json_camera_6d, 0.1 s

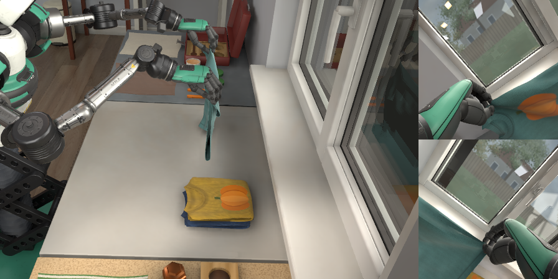R 5 -119 1180, 44 73 53, 90 -38 -23, 0, tips 18 45 121, 22 60 126, 4 57 125, -12 53 122, -28 54 109. L 1 -310 1434, 45 72 53, -89 38 25, 0, tips 17 -42 123, 21 -58 125, 4 -57 125, -13 -52 122, -27 -54 109. Base. Camera 870, 6 -81 -58
{"right": {"position": [0.005, -0.119, 1.180], "rotation": [-0.029, -0.575, 0.818, 0.896, -0.378, -0.234], "gripper": 0.000, "thumb": [0.018, 0.045, 0.121], "index": [0.022, 0.060, 0.126], "middle": [0.004, 0.057, 0.125], "ring": [-0.012, 0.053, 0.122], "little": [-0.028, 0.054, 0.109]}, "left": {"position": [0.001, -0.310, 1.434], "rotation": [0.018, 0.583, -0.812, -0.892, 0.377, 0.251], "gripper": 0.000, "thumb": [0.017, -0.042, 0.123], "index": [0.021, -0.058, 0.125], "middle": [0.004, -0.057, 0.125], "ring": [-0.013, -0.052, 0.122], "little": [-0.027, -0.054, 0.109]}, "base": [0.000, 0.000, 0.000]}

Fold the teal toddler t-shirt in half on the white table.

{"right": {"position": [-0.016, -0.104, 1.191], "rotation": [-0.029, -0.578, 0.815, 0.905, -0.363, -0.224], "gripper": 0.000, "thumb": [0.020, 0.069, 0.108], "index": [0.020, 0.042, 0.118], "middle": [0.005, 0.048, 0.121], "ring": [-0.012, 0.053, 0.122], "little": [-0.027, 0.054, 0.109]}, "left": {"position": [-0.021, -0.295, 1.444], "rotation": [0.017, 0.583, -0.812, -0.900, 0.362, 0.241], "gripper": 0.000, "thumb": [0.016, -0.053, 0.119], "index": [0.020, -0.049, 0.122], "middle": [0.005, -0.053, 0.123], "ring": [-0.013, -0.052, 0.122], "little": [-0.027, -0.055, 0.109]}, "base": [0.000, 0.000, 0.000]}
